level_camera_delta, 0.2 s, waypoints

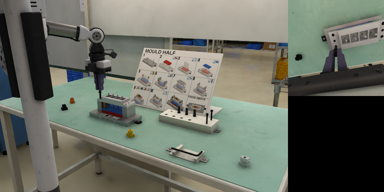R -201 319 1152, 0 100 1, 81 0 -58, 9. Base. Camera 452, -1 30 95, 100 2 0

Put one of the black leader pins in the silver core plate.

R500524500500499499491 B501500500
